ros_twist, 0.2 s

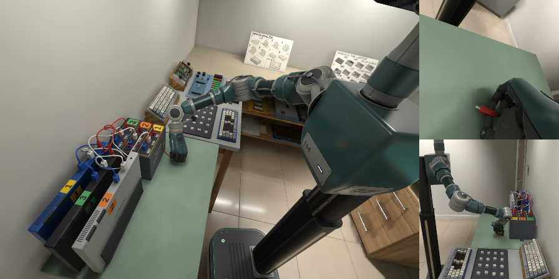R 459 -277 3, 22 4 -97, -51 86 -8, 0, tips 17 34 106, 19 56 107, 7 43 72, -10 41 64, -21 39 58. Base. Camera 440 329 716, -14 -72 -68, -99 4 16

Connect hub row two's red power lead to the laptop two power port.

twist: {linear: {x: -0.006, y: -0.007, z: 0.027}, angular: {x: 0.00, y: 0.00, z: 0.00}}
gripper: {position: 0.000}
thumb: {thumb_x: 0.000, thumb_y: 0.014, thumb_z: -0.002}
index: {index_x: -0.002, index_y: -0.009, index_z: 0.001}
middle: {middle_x: 0.000, middle_y: 0.000, middle_z: -0.012}
ring: {ring_x: 0.000, ring_y: 0.000, ring_z: -0.009}
little: {little_x: 0.003, little_y: 0.003, little_z: -0.009}
cmd_vel: {linear: {x: 0.000, y: 0.000}, angular: {z: 0.00}}
